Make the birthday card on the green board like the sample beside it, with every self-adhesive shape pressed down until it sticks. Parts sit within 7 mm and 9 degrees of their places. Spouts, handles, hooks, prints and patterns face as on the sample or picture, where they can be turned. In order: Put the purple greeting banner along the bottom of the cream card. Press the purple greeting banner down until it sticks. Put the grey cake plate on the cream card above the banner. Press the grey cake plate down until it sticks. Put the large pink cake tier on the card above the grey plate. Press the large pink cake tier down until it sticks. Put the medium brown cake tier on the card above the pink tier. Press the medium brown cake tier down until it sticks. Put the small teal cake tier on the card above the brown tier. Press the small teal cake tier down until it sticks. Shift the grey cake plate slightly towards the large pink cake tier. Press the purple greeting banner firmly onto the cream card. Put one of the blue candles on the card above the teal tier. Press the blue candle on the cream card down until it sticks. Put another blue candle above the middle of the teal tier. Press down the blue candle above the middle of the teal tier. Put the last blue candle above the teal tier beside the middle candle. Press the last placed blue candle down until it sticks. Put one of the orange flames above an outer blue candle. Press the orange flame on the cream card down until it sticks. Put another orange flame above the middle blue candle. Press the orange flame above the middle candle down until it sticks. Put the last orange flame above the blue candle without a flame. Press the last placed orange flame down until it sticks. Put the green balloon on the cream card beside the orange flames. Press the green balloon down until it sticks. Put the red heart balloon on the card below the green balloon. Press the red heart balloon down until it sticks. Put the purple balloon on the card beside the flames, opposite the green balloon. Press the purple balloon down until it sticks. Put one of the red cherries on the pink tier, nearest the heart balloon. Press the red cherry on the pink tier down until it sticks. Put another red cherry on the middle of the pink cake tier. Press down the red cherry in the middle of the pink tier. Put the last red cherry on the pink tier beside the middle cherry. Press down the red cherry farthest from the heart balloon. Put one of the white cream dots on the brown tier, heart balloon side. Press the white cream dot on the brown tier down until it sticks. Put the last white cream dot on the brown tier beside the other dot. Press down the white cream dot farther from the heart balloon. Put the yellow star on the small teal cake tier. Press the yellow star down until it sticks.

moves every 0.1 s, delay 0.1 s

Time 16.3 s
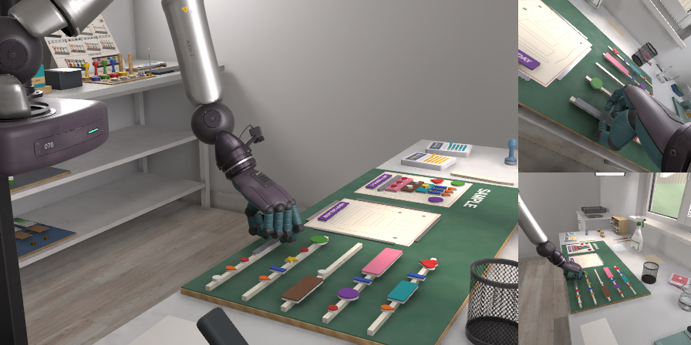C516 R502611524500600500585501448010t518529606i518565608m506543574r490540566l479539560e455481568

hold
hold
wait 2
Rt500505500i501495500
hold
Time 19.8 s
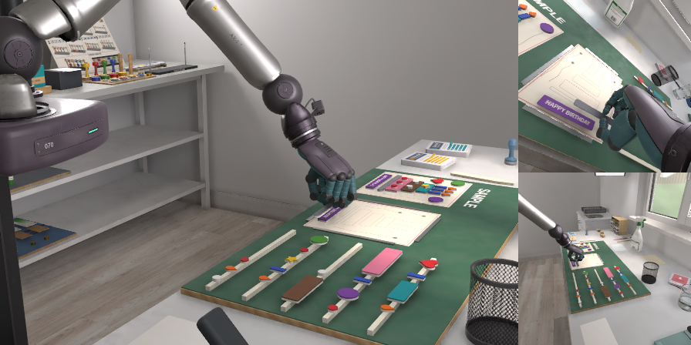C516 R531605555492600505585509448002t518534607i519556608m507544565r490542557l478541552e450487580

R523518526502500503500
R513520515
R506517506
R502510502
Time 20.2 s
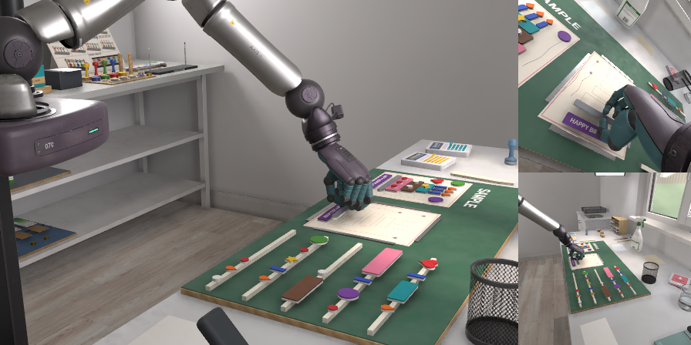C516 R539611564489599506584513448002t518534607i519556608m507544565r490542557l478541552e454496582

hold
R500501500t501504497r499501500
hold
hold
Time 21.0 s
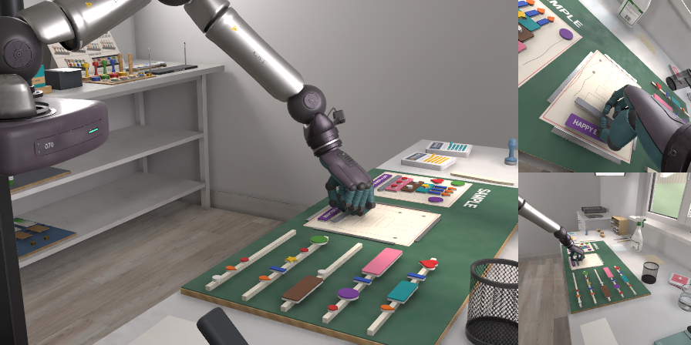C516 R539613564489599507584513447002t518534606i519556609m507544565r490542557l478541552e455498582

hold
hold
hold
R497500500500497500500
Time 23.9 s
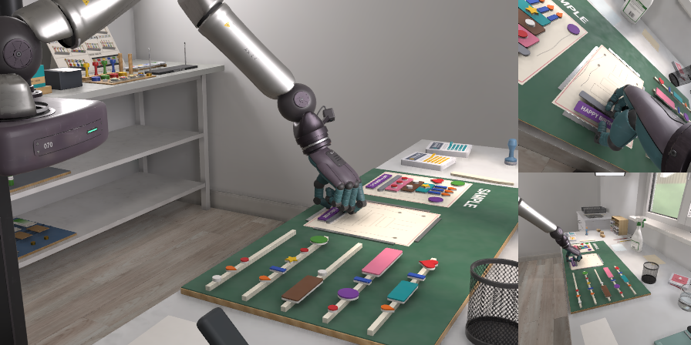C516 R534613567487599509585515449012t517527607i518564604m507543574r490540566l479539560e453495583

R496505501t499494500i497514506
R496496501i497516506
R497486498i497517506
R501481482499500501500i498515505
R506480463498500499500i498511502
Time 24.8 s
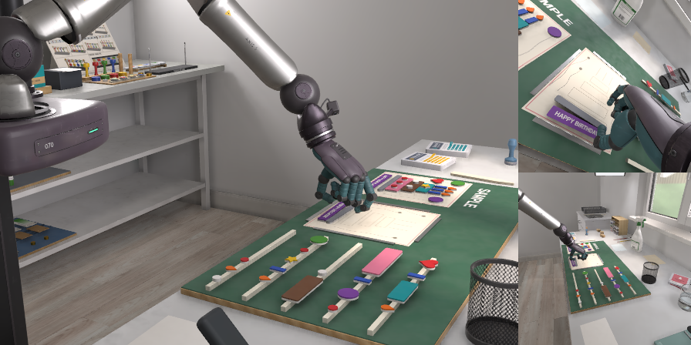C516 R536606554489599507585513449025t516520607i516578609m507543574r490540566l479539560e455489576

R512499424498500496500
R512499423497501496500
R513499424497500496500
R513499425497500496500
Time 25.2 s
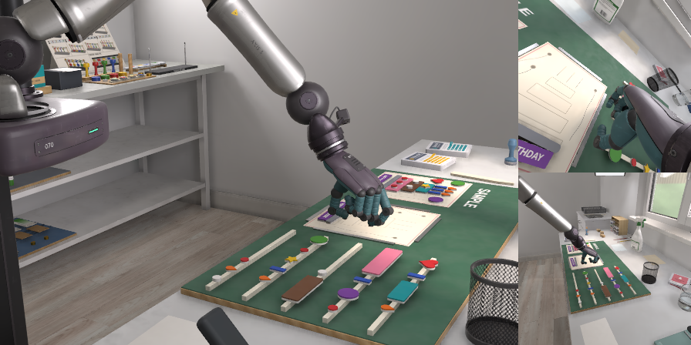C516 R540606531493600505585509448023t516521607i517573608m507543574r490540566l479539560e462487561

R511502431498500496500
R510505439498500495500
R506510455498501496500
R504514471498500496500
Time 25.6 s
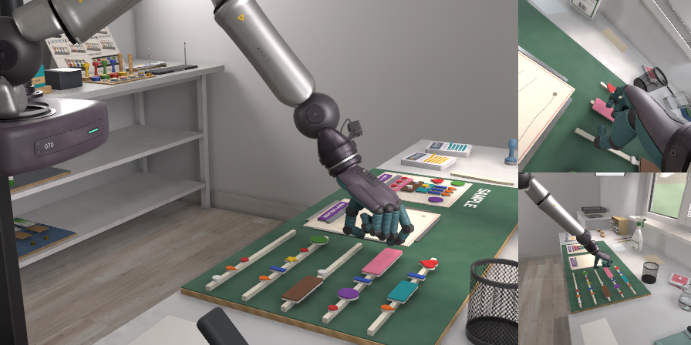C516 R544607509497600502585504448023t516521607i517573608m507543574r490540566l479539560e468488545

R501513485
R500510493499500498500
R499505497
hold
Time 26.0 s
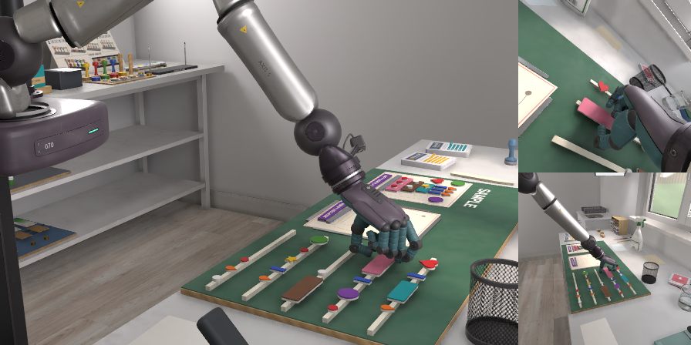C516 R546611501500600500585500448023t516521607i517573608m507543574r490540566l479539560e470492540

hold
hold
R500500500t500503500i500495500
hold
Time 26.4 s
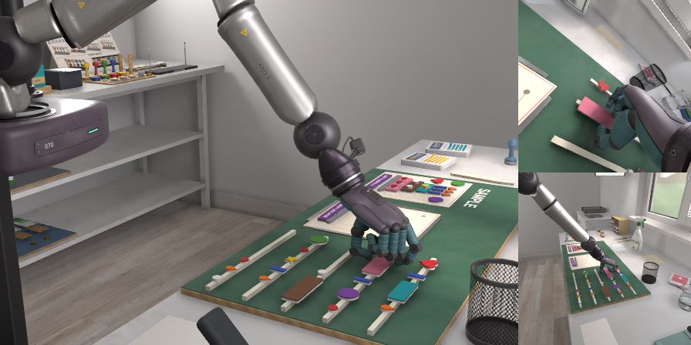C516 R546611501500600500585500448022t516521607i517572608m507543574r490540566l479539560e471492540

Ri500495500
Rt501503500i501495500
Rt501503500i501495500
Rt501503500i501495500
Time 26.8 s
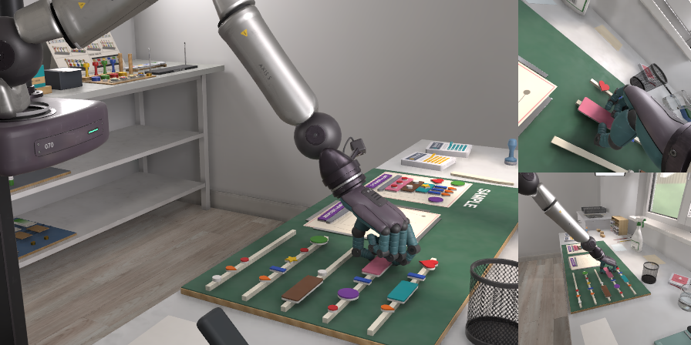C516 R546612501500600500585500448015t517524607i517566608m507543574r490540566l479539560e471492540

Rt500499499i500499499
Rt500502499i500497498m500500498r500500498l500500498
Rt500503498i500496497m500500497r500500497
R499498500t500504499m500500497l501500497
R499491501m500500497r500500497
R499483505m500500497r500500497l501500498
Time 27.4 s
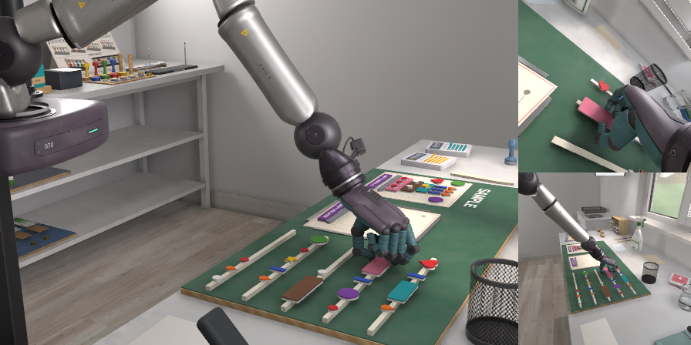C516 R546611501500600500585500448014t517525607i517566608m507543571r490540564l479539557e471492540

R499480518500500501500i501495498m500500497l500500498
R498482533501500501500m500500497r500500497l500500498
R498488548501500502500
R498492558501500502500m500500497r500501497l500501498
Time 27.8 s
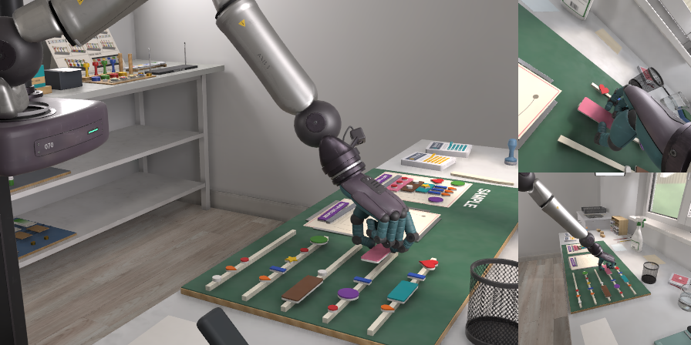C516 R546607505500600500585501448014t517526607i517566608m507543568r490540561l479540555e469489544

R497496564501500502500
R497498566501500502500
R497499567502500502500m500501499r500501499l500501499
R498499567502500502500
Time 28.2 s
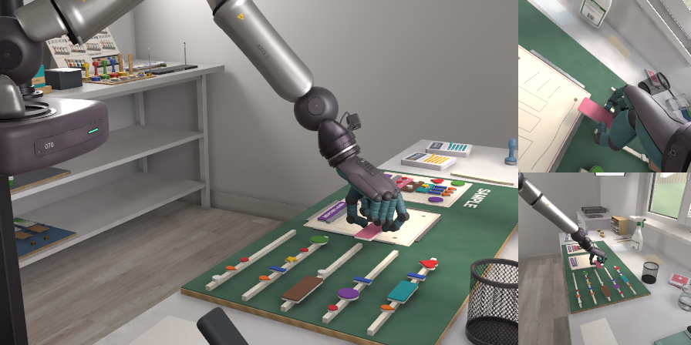C516 R545605527497600502585503448014t517526607i518566608m507543565r490541558l478541553e463490563

R498499567502500502500
R497500566501500502500
R497503561501500502500
R498508553501500502500
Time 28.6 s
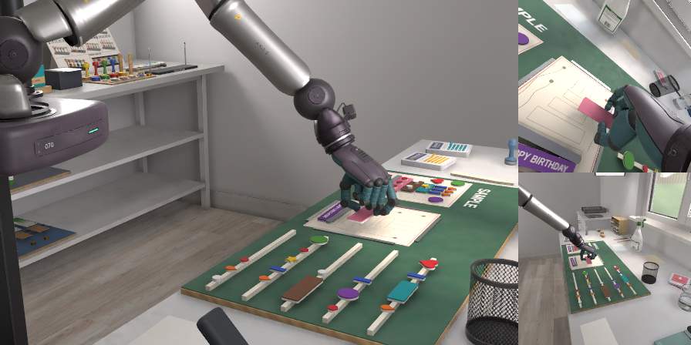C516 R545605545495600503585506448015t517526607i518566608m507544565r490542558l478541552e459493573

R498515539501500502500
R499519525501500502500
R498518513
R499514506
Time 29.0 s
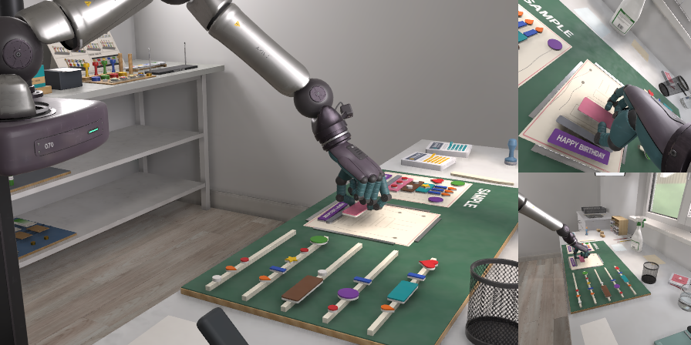C516 R545610560493600504585508448015t517526607i518566608m507544565r490542558l478541552e456500582

hold
hold
hold
hold
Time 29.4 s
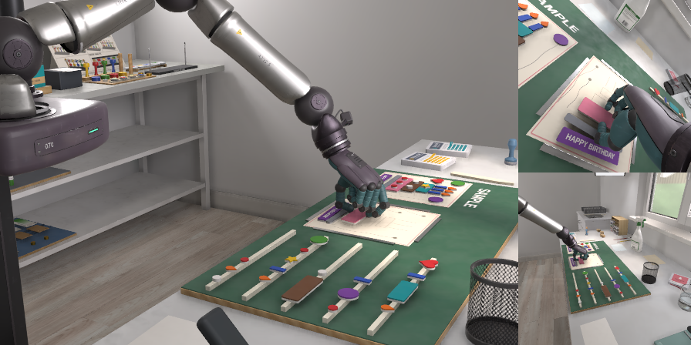C516 R545613561492600504585509448015t517526607i518566608m507544565r490542558l478541552e457501582

R497499500
R495499501
hold
hold
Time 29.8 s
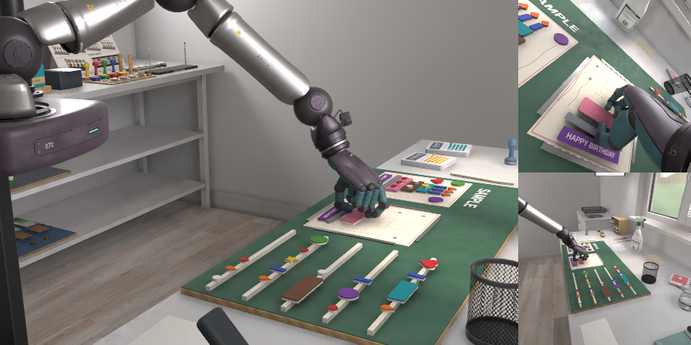C516 R544613562492600505585509448015t517526607i518566608m507544565r490542558l478541552e456501582

hold
hold
Rt499501499i500497500
R499497500t501500500i500499500
R499494499501500501500t500498500i500502500
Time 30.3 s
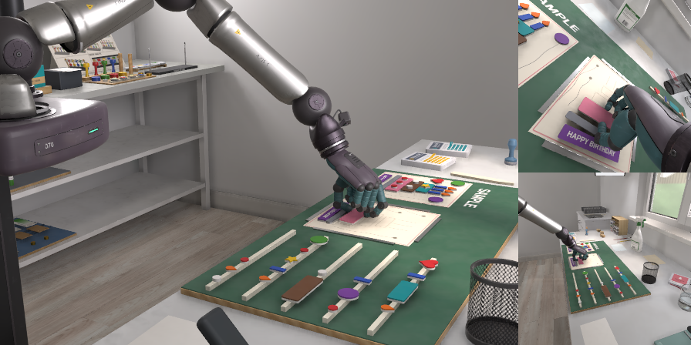C516 R544613562492600505585509448015t517526607i517566608m507544565r490542558l478541552e456501582

R497492500502500502500t500495501i500504499
R489492505503500503500t499496500i499505500
R481494511503500504500t499499500m500499505r500499504l500499502
R481499511t500501499m500500506l501497503
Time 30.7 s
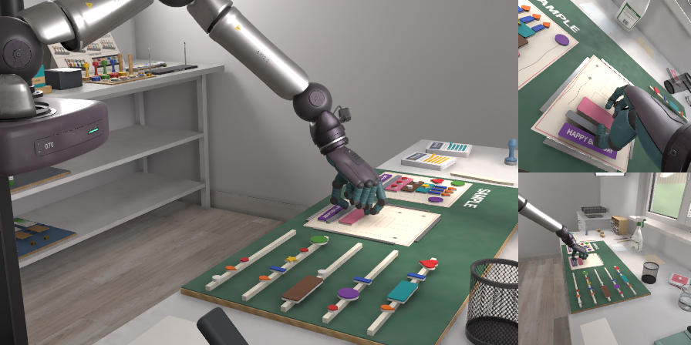C516 R542611562490599506585512448021t517521607i517570608m507544565r490542558l478541552e456499581

R487504508m500500506l501498504
R494510503m500500505r500500502l501499503
R497513501r500500502
R498510500r500500502l500500502
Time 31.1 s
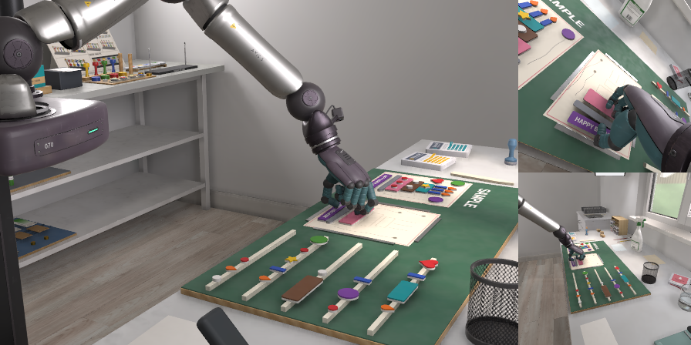C516 R538612565488599508584514448019t517523607i517570607m507544572r490541562l479539557e455497582

Rr500500502
R497508501r500500502l500500502
Ri499503503r500500502
hold
Ri499504504
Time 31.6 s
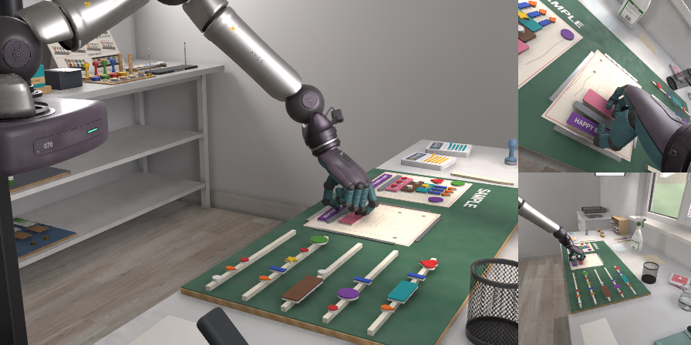C516 R539613565490599508584513448019t517523607i517569605m507544573r490541565l479539559e455498583

R497506501t500499500i499506505
R497497501i499507505
R496487498i498508505
R492481483500500501500
R488479464499500500500
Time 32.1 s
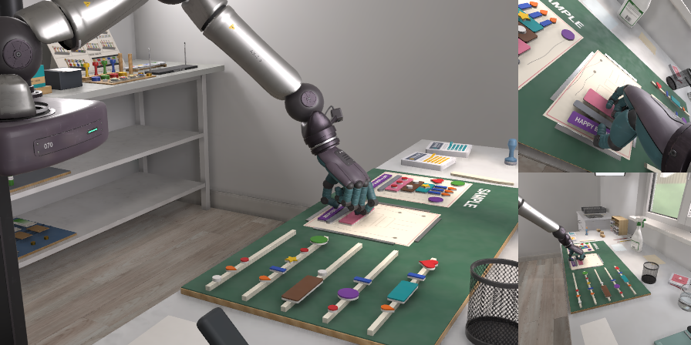C516 R538612565489599508584513448021t517522607i517572608m507544573r490541566l479539559e454497583

R483483445499500498500i500498499m500500501
R479489435498500498500i501496498
R477495429498500498500i501496498
R476498427498500498500
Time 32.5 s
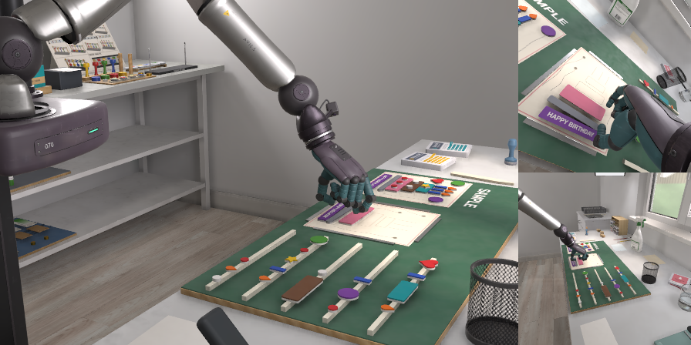C516 R534606552490599506585512448022t517522607i516574609m507543574r490541566l479539559e455488576

R476499426499500497500i500499499
R476499426499500497500
R476499426499500497500
R476499427498500498500
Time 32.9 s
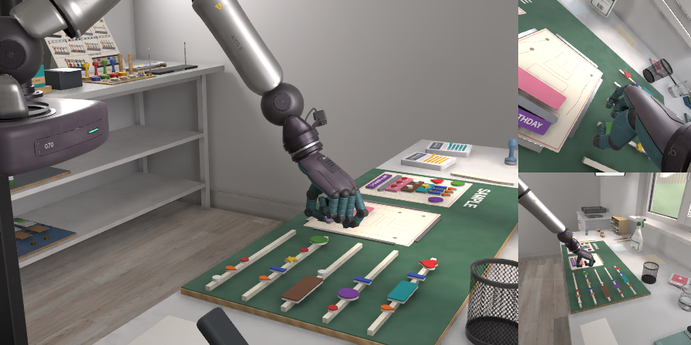C516 R527606529493600505585509448021t517522607i517572608m507544574r490541566l479539559e459481561

R476499427498500498500
R476499427498500498500
R476499426498500497500
R476500427499500497500
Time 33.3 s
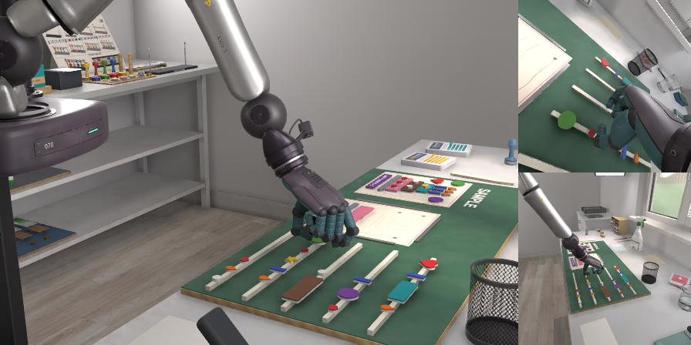C516 R520606503495600503585505448021t517522607i517572608m507544574r490541566l479539559e462476536

R478503433499500497500
R481505441499500497500
R486510457
R490514472499500498500
